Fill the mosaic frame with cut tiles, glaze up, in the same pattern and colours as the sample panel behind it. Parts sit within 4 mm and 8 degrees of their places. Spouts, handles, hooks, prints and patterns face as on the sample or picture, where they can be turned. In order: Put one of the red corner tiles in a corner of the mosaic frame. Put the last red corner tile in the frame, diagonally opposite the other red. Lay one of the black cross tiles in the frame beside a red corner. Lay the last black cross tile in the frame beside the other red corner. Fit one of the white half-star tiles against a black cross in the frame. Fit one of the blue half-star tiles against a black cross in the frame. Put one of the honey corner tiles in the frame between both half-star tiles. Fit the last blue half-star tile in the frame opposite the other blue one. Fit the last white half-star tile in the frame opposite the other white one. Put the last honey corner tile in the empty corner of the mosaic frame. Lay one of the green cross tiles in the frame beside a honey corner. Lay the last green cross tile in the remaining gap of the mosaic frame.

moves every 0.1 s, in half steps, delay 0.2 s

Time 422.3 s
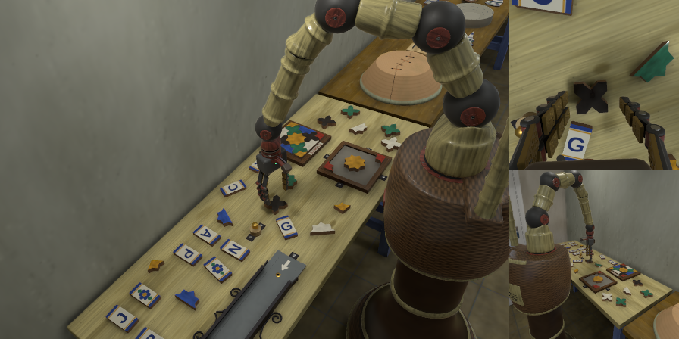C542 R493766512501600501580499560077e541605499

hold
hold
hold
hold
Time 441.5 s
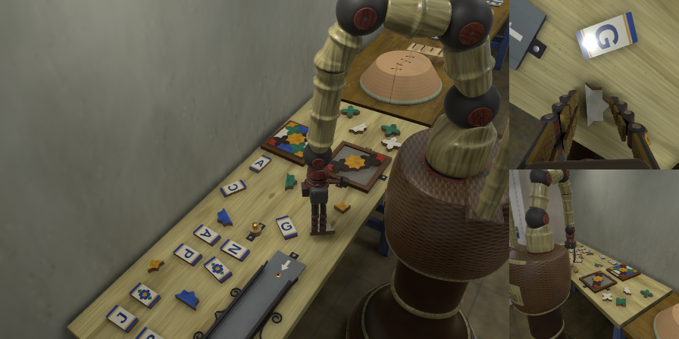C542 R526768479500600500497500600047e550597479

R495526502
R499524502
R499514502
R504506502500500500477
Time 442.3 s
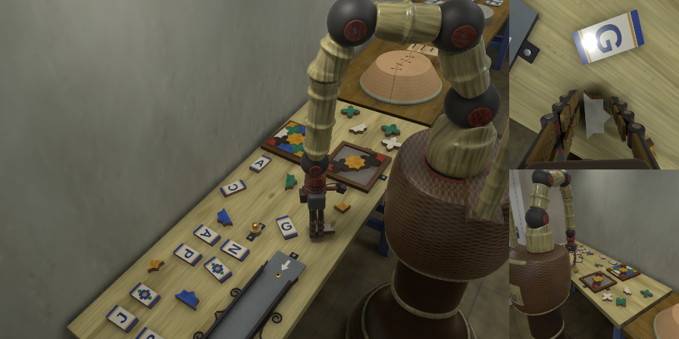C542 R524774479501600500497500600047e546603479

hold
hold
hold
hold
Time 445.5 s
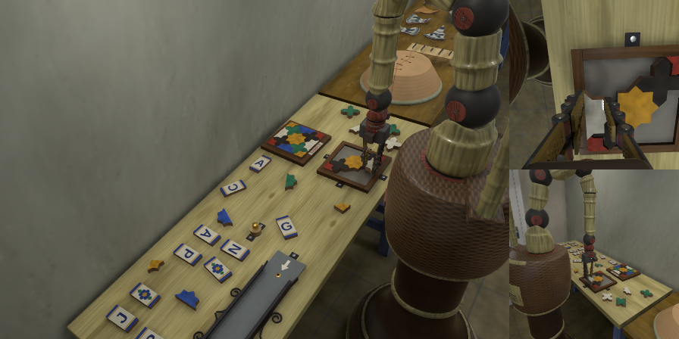C542 R581766542500600500420500560028e588594532

R500498496
R501498494
R500496496
Re517506468
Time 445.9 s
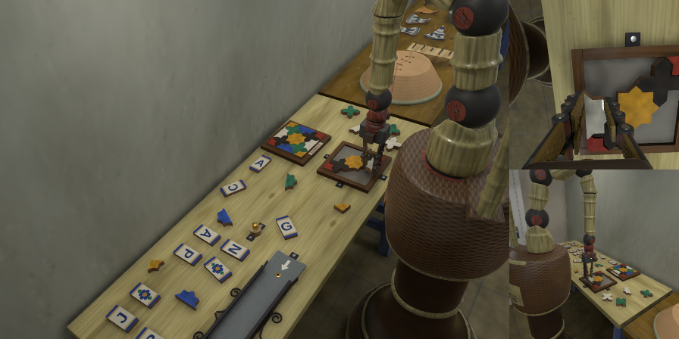C542 R581766542500600500420500560028e588594532

Re517506468
Re517506468
hold
hold
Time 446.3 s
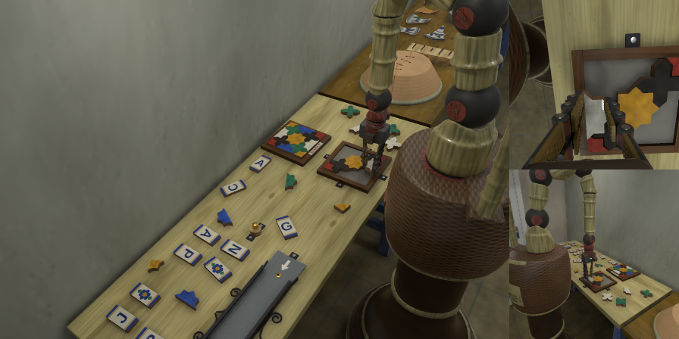C542 R581766541500600500420500560028e587594532

R502500496
R502506496
R501508498
R501510498
R502514496
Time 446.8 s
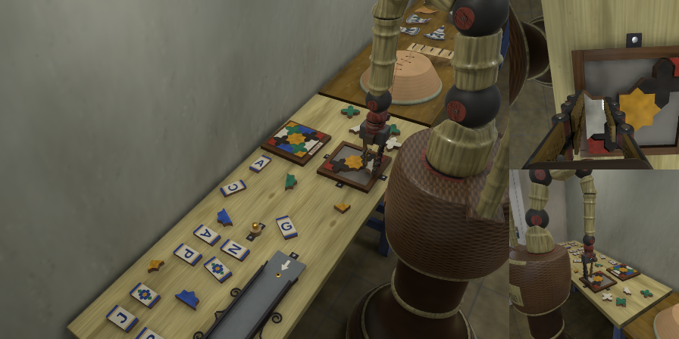C542 R581767541500600500420500560028e587595532

R501516498
R501510498
R503506499
R504502497
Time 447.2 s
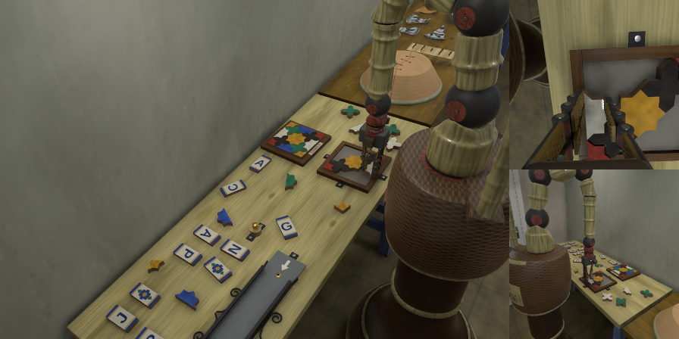C542 R581771541500600500420500560028e587598532

R503502499
hold
hold
R502500496498500499510
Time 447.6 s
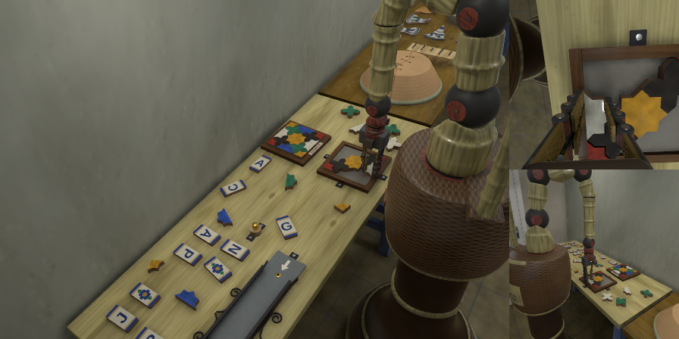C542 R581772541500600501420500560028e588600531

R502500496498500499508
hold
hold
hold
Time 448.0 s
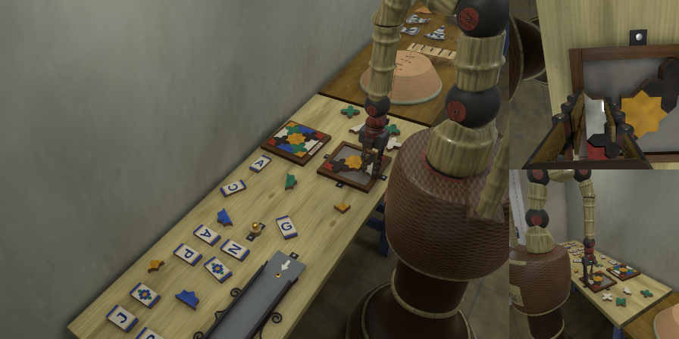C542 R581772542501600500420500560028e588600530

hold
R501494498
R501484498
R497468496500498500500
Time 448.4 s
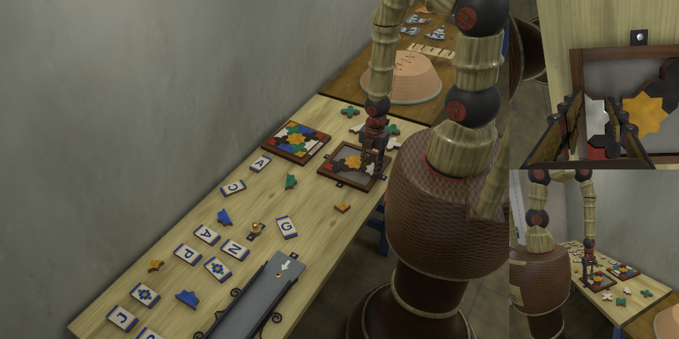C542 R581772541501600500420500560036e588600531

R483448493500492500500
R466436488500486500511
R440442481500480500500
R420454475500478500500
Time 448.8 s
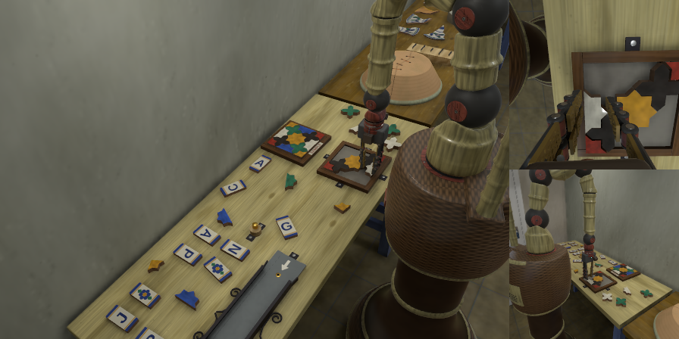C542 R579764541500600500417500556036e586594531

R406470472499478502500
R401486469499478502500
R399500468499478502500
R392502464499478502500
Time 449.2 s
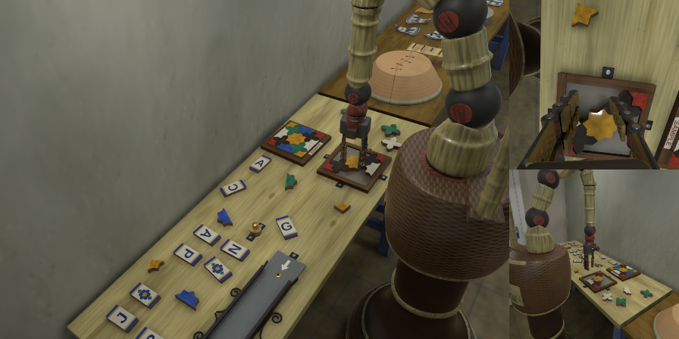C542 R561755536500600501410500543047e573583526

R388502459499476502500
R383500459499474502500
R381498463499474502500
R380498464499474502500
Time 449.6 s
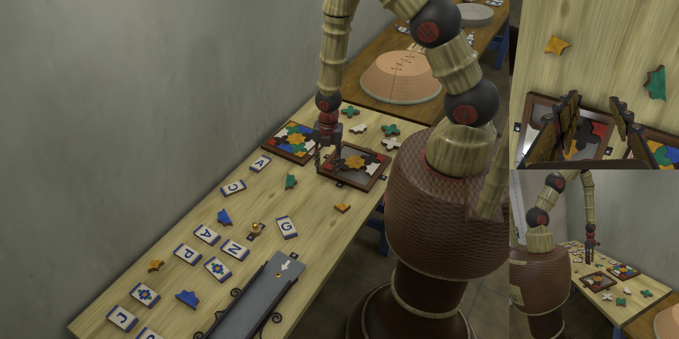C542 R537756529501600501404500527047e557584518

R380498464499474502500
R379498466499476502500
R379498466499476502500
R380498464499474502500
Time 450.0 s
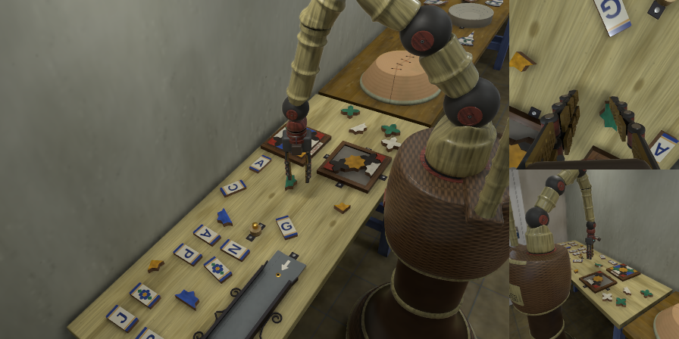C542 R511756522501600501400501509047e547588508

R382498465499474502500
R384498466498476504500
R381498467498476504500
R383498468499474502500
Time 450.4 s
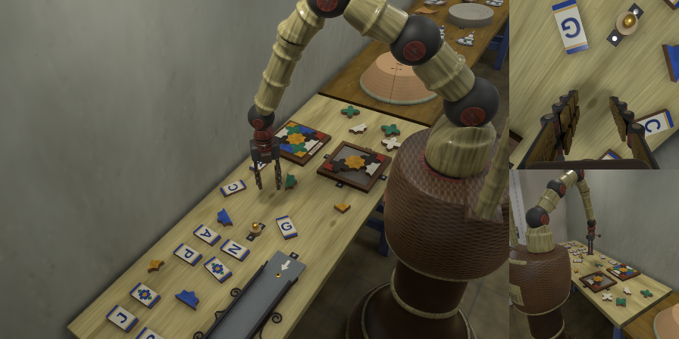C542 R486756514501600501401501490047e537595500

R385506469499474502500
R387520468499476502500
R399534472499478502500
R426544480498480504500
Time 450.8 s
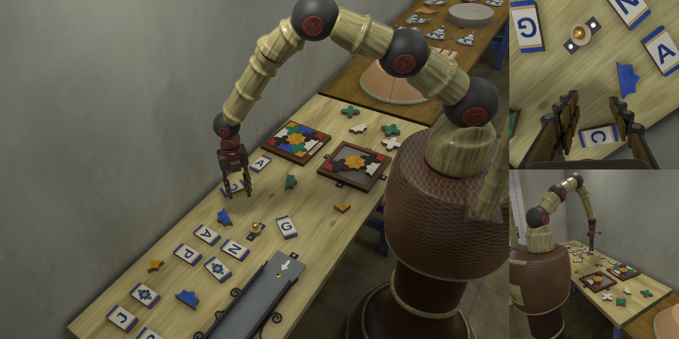C542 R460757507501600500404501472047e528606495

R456544489498486504500
R483530498500492504500
R497516501501496503500
hold
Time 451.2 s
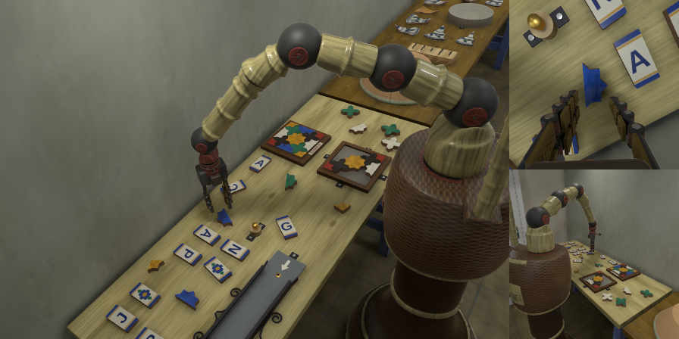C542 R445767503501600500408501460047e519622492

hold
R504496502499500502500
hold
hold
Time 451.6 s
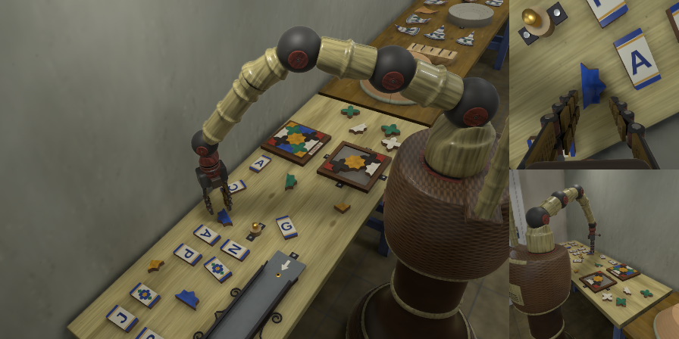C542 R445768503500600500409501459047e519624491

hold
hold
R503496504
R504496505
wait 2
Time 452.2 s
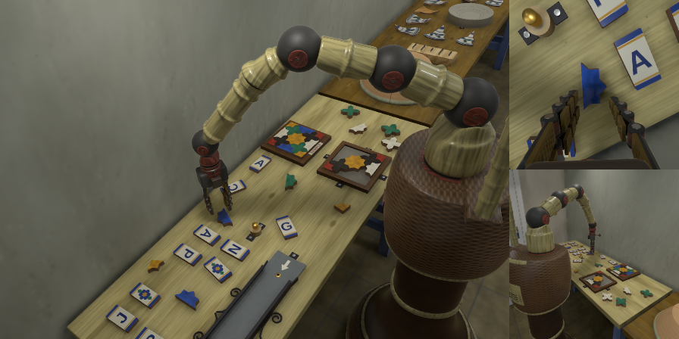C542 R445768503500600500409500459047e519624492

hold
R505508503
R507518504
R507524504
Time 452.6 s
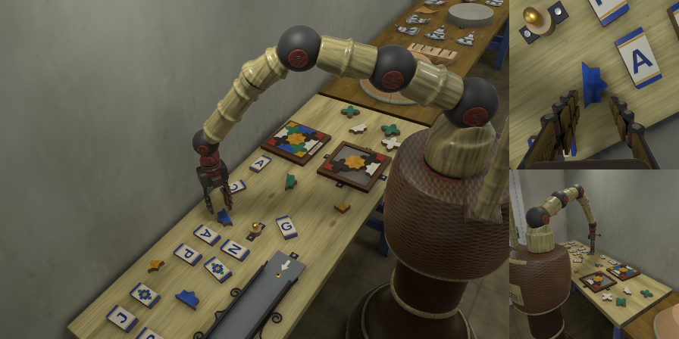C542 R445768503500600500409500459047e519624492

R504520502
R504514502
R504506500500500500477
hold
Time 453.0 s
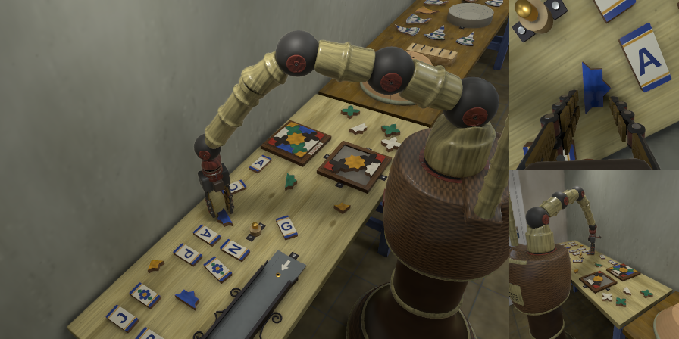C542 R446774504500600500409500459047e518627492

hold
hold
hold
hold
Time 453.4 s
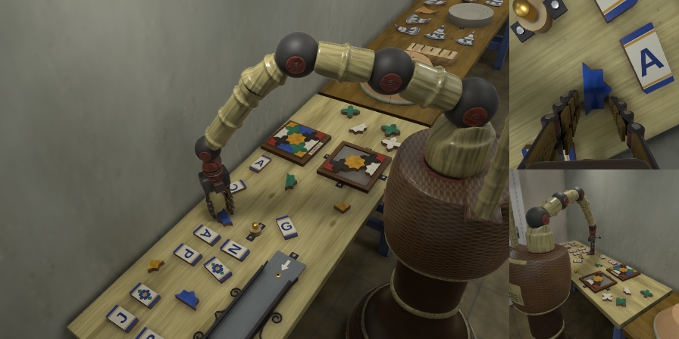C542 R446774504500600500409500459044e517628492

hold
hold
hold
R504496502500500500494
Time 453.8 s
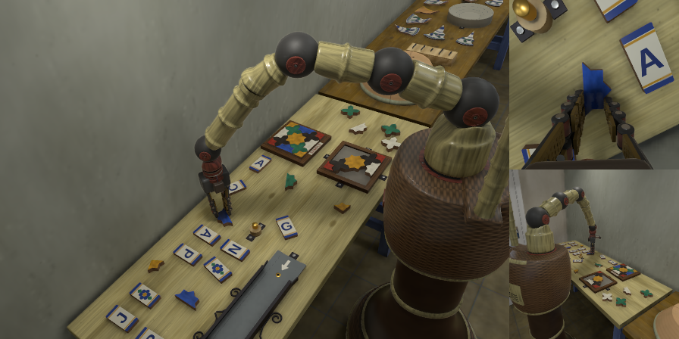C542 R446774504500600500409500459028e517628492

R504494502
R502482501
R504464502500504500500
R515438506500520500500
R535420510500538500500
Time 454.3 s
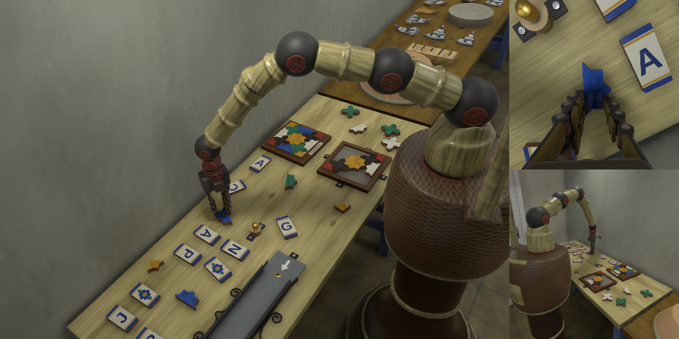C542 R446772504500600500409500459028e518627492

R570420522500556500500
R602434530500570500500
R623460537499576497500
R629480539499576497500
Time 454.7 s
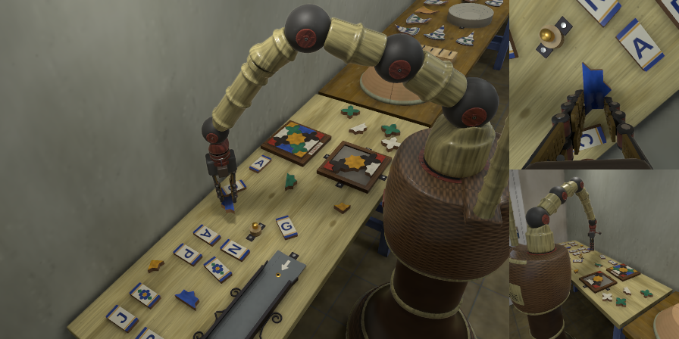C542 R456758507499600500401499490028e524612493

R631494539499576497500
R629496539501576498500
R631496539501574498500
R634496539501574498500
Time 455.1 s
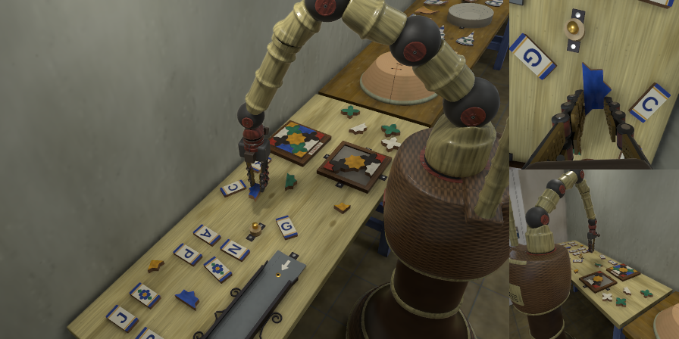C542 R483754515499600500411499545028e536597499

R633496540499576497500
R631498540499576497500
R631498540501574498500
R632496538501574498500
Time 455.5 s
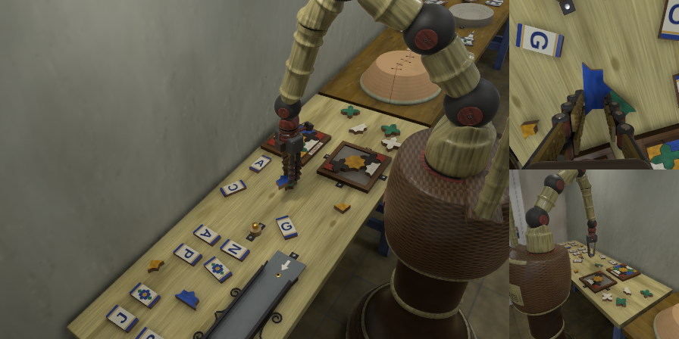C542 R511754523499600500449500586028e547589507

R630496537501576498500
R630500537499576497500
R628512538499574497500
R621526536501572498500
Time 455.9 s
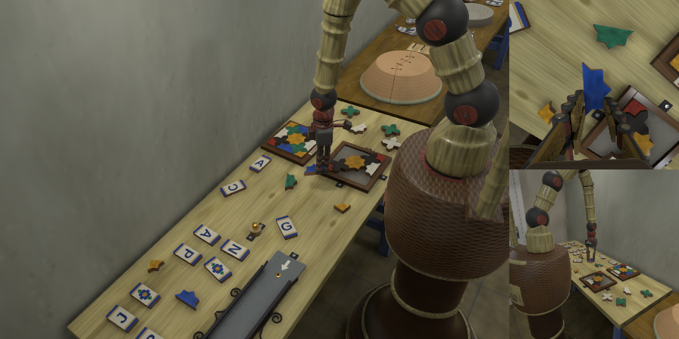C542 R539754531499600500502500600028e559584517

R597542528501562498500
R566548518501550498500
R535540507500532500500
R513528500500516500500
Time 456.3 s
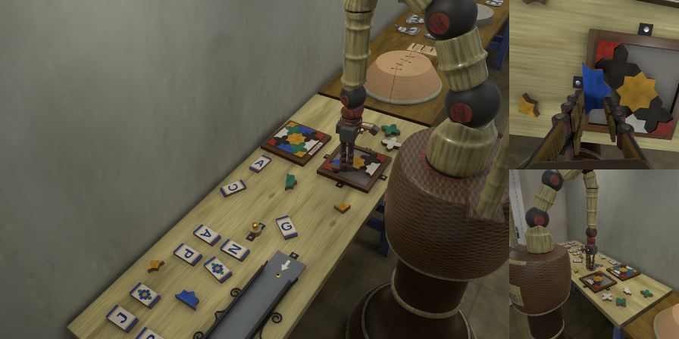C542 R562761539500600500549500587028e569587530

R503512495500506500500
hold
R501496498
hold
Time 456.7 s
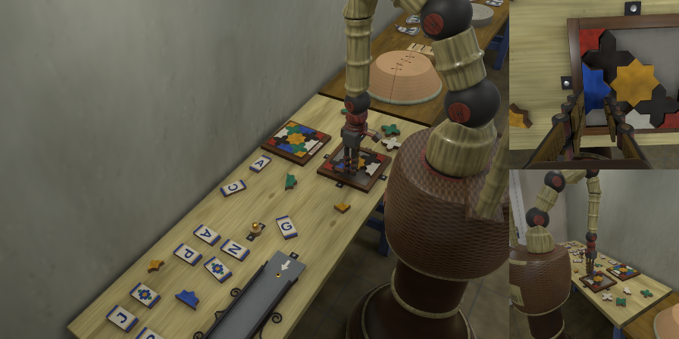C542 R565766539501600500559500580028e568593536

hold
hold
hold
hold
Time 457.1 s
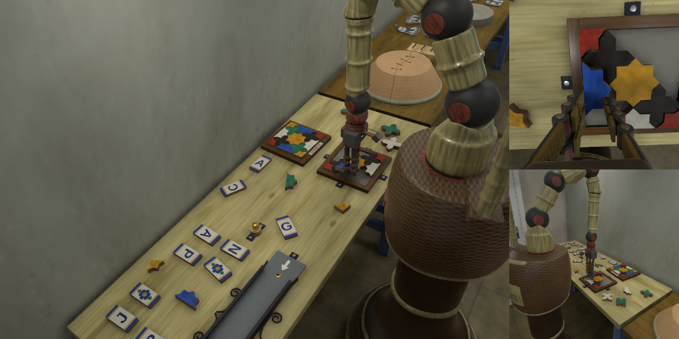C542 R565766539500600500559500581028e568593536

R498498495
hold
hold
hold
R499500497
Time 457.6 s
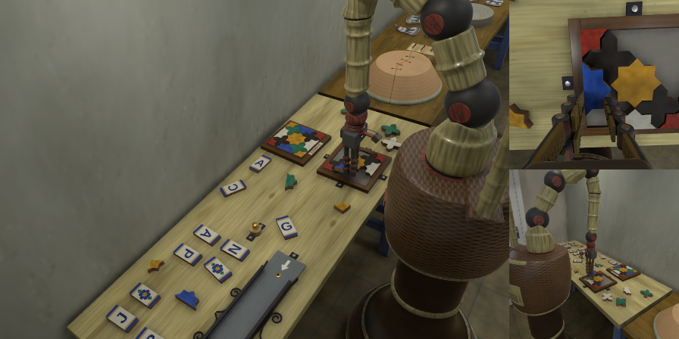C542 R564766539500600500559500581028e568593535

R500504496
R500508496
R499510497
R501514498
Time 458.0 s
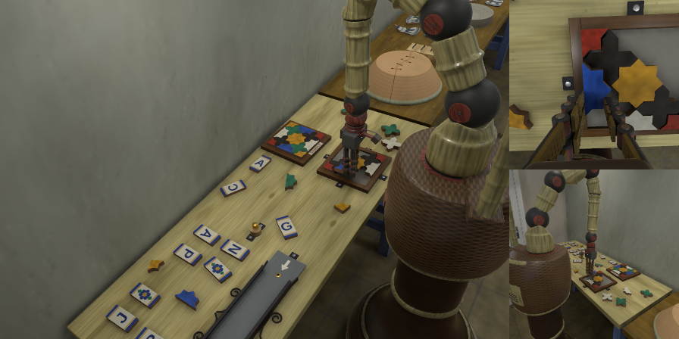C542 R564767539500600500559500581028e567594536

R502516496
R502512496
R501506498
R501502498
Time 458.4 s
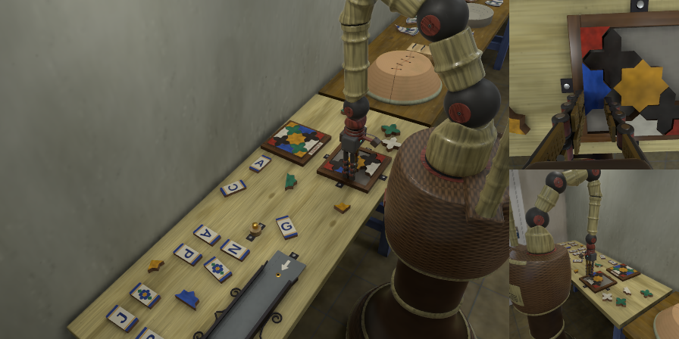C542 R564771539501600500559500581028e565598537

R501502498
hold
hold
hold
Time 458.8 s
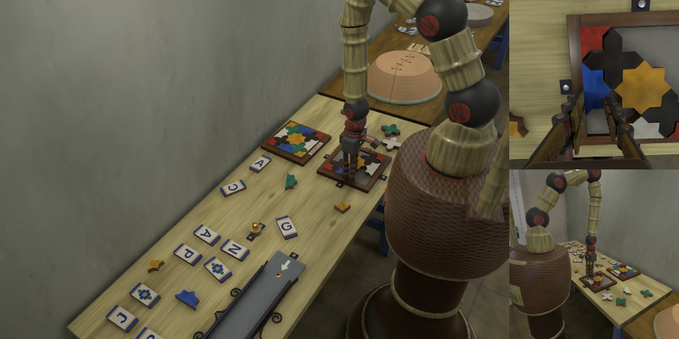C542 R564772539500600500559500581028e565599538

hold
R501500498500500500510
R501500498500500500508
hold
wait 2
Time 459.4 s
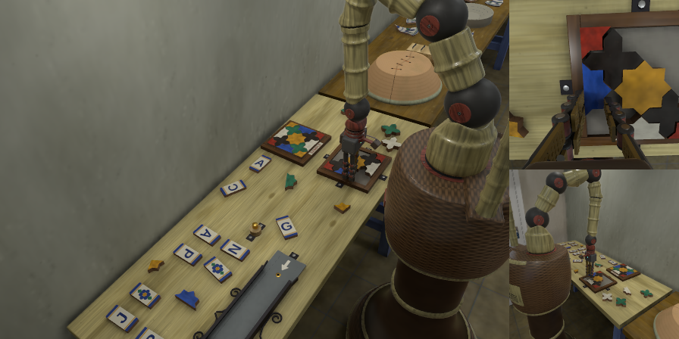C542 R564772539499600500559500581028e565599538

hold
R502488496
R502476496
R496460486500494500500
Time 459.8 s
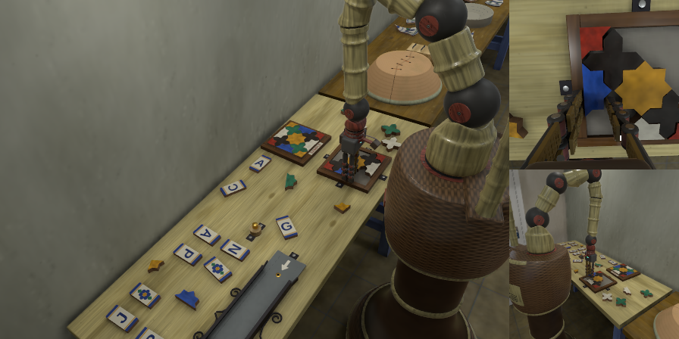C542 R564773539500600500559500581036e565599538

R489448466500482500500
R477452437500470500523
R466470408500464500500
R458488393500460500500
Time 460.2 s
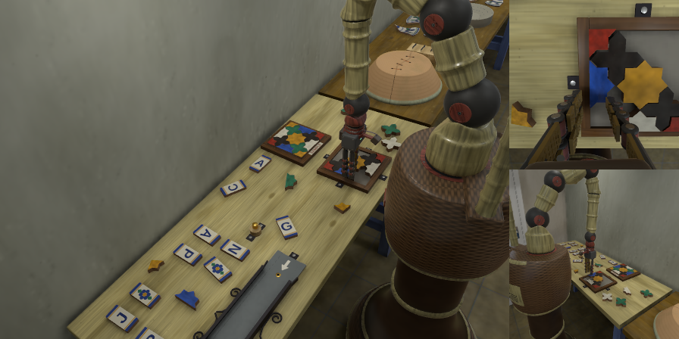C542 R563765536500600500554500584036e566592532

R458498388500460500500
R462510402500462500500
R471522423499468502500
R483528452497478501500
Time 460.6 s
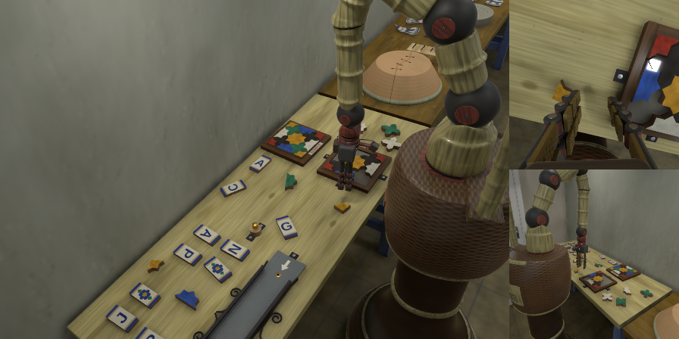C542 R554762515500600501529499596045e557589513

R494522478497488501500
R500514496497494501500
hold
hold
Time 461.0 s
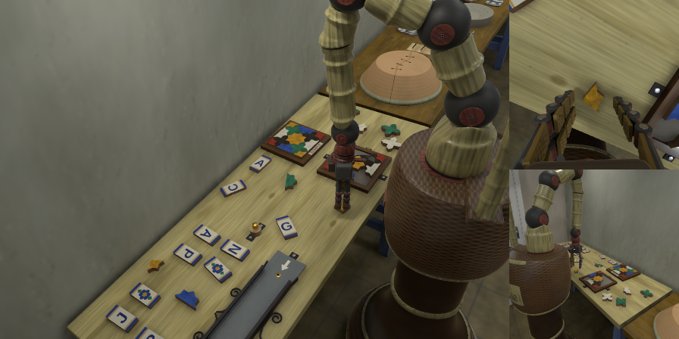C542 R549767502501600501512499599059e548594503

hold
hold
hold
hold
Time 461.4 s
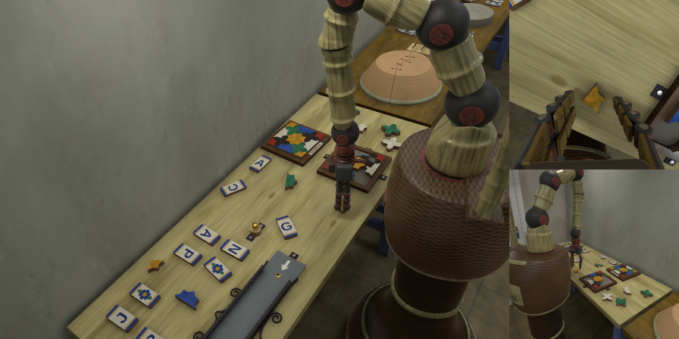C542 R549768503500600500511500599059e547595503

R503498504
hold
hold
hold
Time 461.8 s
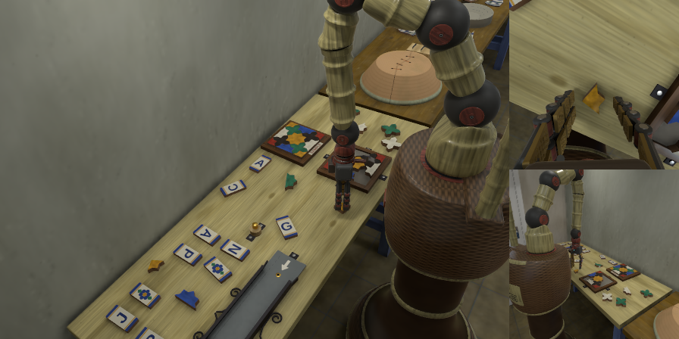C542 R549768503500600500511500599059e547595503

R501508498500496500500
R499520497500494500500
R501526498500494500500
R502524501
R502516501
